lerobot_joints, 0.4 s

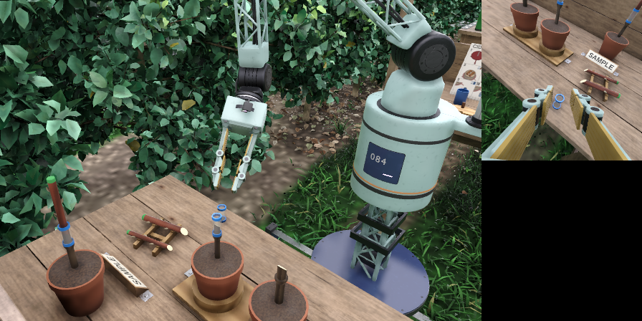R joints 42 48 138 -63 -53 -15, 645 -229 106, 70 33 -63, 51 -85 12, 38. Torso joints 164. Base. Camera 1275 388 698, -64 -58 -51, -68 73 2
{"j1.pos": 41.9, "j2.pos": 48.0, "j3.pos": 137.8, "j4.pos": -63.3, "j5.pos": -53.0, "j6.pos": -15.5, "grip.pos": 22, "t1.pos": 164.2, "forward.pos": 0.0, "left.pos": 0.0, "turn_left.pos": 0.0}

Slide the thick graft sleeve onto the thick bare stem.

{"j1.pos": 41.1, "j2.pos": 50.9, "j3.pos": 136.4, "j4.pos": -62.0, "j5.pos": -53.1, "j6.pos": -8.5, "grip.pos": 22, "t1.pos": 164.3, "forward.pos": 0.0, "left.pos": 0.0, "turn_left.pos": 0.0}
